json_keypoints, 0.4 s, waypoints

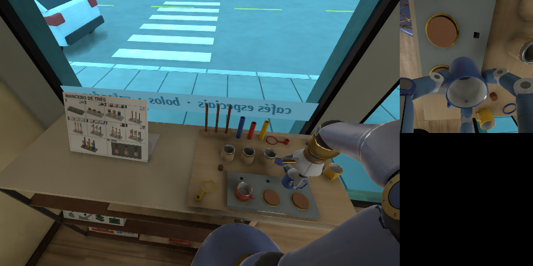R 377 -138 153, 14 -5 -99, 90 -40 15, 49, tips 0 -33 146, 28 16 146, -28 17 146. Base. Camera 20 161 698, 69 9 -72, 12 -99 0
{"arm": {"points": [360.1, -132.3, 271.9, 345.5, -124.3, 148.2, 408.2, -151.9, 158.4], "thumb": [0.0, -32.7, 146.3], "index": [28.4, 15.9, 146.2], "middle": [-28.1, 16.7, 146.3]}, "base": [0.0, 0.0, 0.000]}

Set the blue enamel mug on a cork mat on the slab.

{"arm": {"points": [320.5, -179.0, 255.1, 311.8, -174.3, 132.4, 359.8, -199.4, 140.3], "thumb": [0.0, -22.2, 143.1], "index": [15.0, 8.6, 141.4], "middle": [-14.6, 7.3, 141.3]}, "base": [0.4, 0.5, 0.001]}
